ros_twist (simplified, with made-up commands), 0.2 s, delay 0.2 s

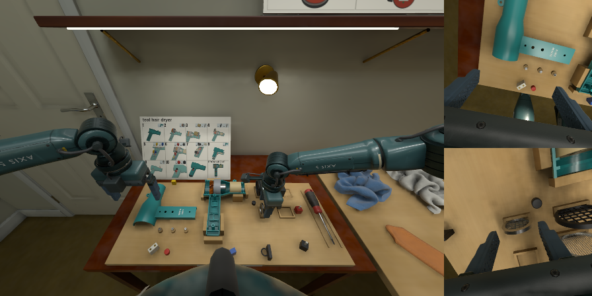R 416 -157 786, 0 0 -100, 100 0 0, 59. L 371 249 915, 1 -1 -100, 0 -100 1, 110. Base. Head 0 38. Camera 116 0 1290, 79 0 -61, 0 -100 0

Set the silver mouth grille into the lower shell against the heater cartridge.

right_twist: {linear: {x: 0.002, y: -0.001, z: -0.006}, angular: {x: 0.00, y: 0.00, z: 0.00}}
right_gripper: {position: 0.059}
left_twist: {linear: {x: 0.000, y: 0.000, z: 0.000}, angular: {x: 0.00, y: 0.00, z: 0.00}}
left_gripper: {position: 0.110}
cmd_vel: {linear: {x: 0.000, y: 0.000}, angular: {z: 0.00}}
head: {pan: 0.00, tilt: 0.00}
